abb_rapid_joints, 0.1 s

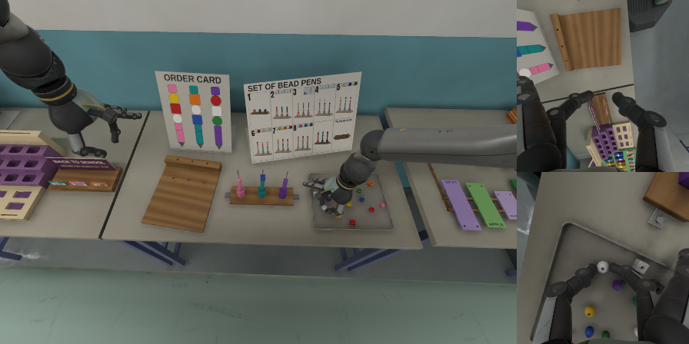R joints 79 43 -121 97 -49 -2 112, 439 -223 23, -10 15 -98, 87 50 -1, 15, tips 0 -17 145, 23 102 129, 0 16 147, -23 102 129. L joints 132 65 -127 117 -84 15 119, 446 377 334, 0 -1 -100, -95 30 0, 27, tips 0 23 144, 23 -100 131, 0 -22 146, -23 -102 129. Torso joints 851. Base. Head 2 59. Camera 123 3 763, 52 2 -86, 4 -100 0
T_ROB_R: MoveAbsJ [79.5,42.9,-120.8,97.2,-49.5,-2.5,112.2], vmax, fine, tool0;
T_ROB_R: g_MoveTo 15.0;
T_ROB_R: Set_thumb [0.0,-16.6,145.1];
T_ROB_R: Set_index [23.0,102.4,129.1];
T_ROB_R: Set_middle [0.0,16.1,147.0];
T_ROB_R: Set_ring [-23.0,102.4,129.1];
T_ROB_L: MoveAbsJ [131.6,65.4,-127.2,116.8,-83.6,15.1,119.5], vmax, fine, tool0;
T_ROB_L: g_MoveTo 27.1;
T_ROB_L: Set_thumb [0.0,23.1,144.3];
T_ROB_L: Set_index [23.0,-100.2,131.4];
T_ROB_L: Set_middle [0.0,-21.7,146.3];
T_ROB_L: Set_ring [-23.0,-102.4,129.1];
Set_torso [851.5];
Set_base [0.0,0.0,0.0];
Set_head [2.0,58.6];

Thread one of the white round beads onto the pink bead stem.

T_ROB_R: MoveAbsJ [79.4,42.7,-120.8,97.0,-49.5,-2.4,112.3], vmax, fine, tool0;
T_ROB_R: g_MoveTo 0.0;
T_ROB_R: Set_thumb [0.0,-16.1,144.3];
T_ROB_R: Set_index [23.0,100.7,130.8];
T_ROB_R: Set_middle [0.0,12.1,146.4];
T_ROB_R: Set_ring [-23.0,100.7,130.8];
T_ROB_L: g_MoveTo 27.3;
T_ROB_L: Set_thumb [0.0,23.2,144.3];
T_ROB_L: Set_index [23.0,-102.6,129.0];
T_ROB_L: Set_ring [-23.0,-102.5,129.1];
Set_base [0.0,0.1,0.0];
